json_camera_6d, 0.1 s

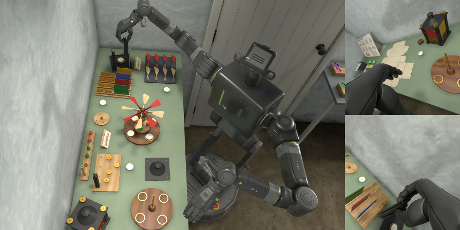R -266 -421 1727, -10 58 81, -97 12 -21, 13, tips 15 34 124, 24 61 125, 7 61 125, -10 43 56, -22 42 51. L 97 370 1268, -10 57 81, 74 -51 45, 96, tips 15 12 123, 21 -106 124, 4 -106 125, -13 -107 122, -28 -104 102. Base. Camera 1521, 10 -57 -81
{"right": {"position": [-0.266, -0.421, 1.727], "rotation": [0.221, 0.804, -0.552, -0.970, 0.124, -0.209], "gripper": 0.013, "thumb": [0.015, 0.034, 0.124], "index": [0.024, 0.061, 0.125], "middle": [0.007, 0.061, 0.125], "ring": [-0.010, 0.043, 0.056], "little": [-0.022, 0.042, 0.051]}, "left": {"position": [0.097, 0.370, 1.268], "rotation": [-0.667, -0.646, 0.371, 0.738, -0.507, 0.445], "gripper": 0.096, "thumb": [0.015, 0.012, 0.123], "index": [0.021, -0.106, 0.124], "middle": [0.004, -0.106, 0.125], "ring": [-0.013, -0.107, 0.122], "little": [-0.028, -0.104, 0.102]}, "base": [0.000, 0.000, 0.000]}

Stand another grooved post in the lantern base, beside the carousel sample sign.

{"right": {"position": [-0.260, -0.469, 1.756], "rotation": [0.241, 0.805, -0.542, -0.966, 0.144, -0.216], "gripper": 0.000, "thumb": [0.016, 0.050, 0.119], "index": [0.022, 0.053, 0.123], "middle": [0.006, 0.054, 0.122], "ring": [-0.010, 0.042, 0.056], "little": [-0.022, 0.042, 0.051]}, "left": {"position": [0.097, 0.370, 1.268], "rotation": [-0.667, -0.646, 0.370, 0.738, -0.507, 0.445], "gripper": 0.096, "thumb": [0.015, 0.012, 0.123], "index": [0.021, -0.106, 0.124], "middle": [0.004, -0.106, 0.125], "ring": [-0.013, -0.107, 0.122], "little": [-0.028, -0.104, 0.102]}, "base": [0.000, 0.000, 0.001]}
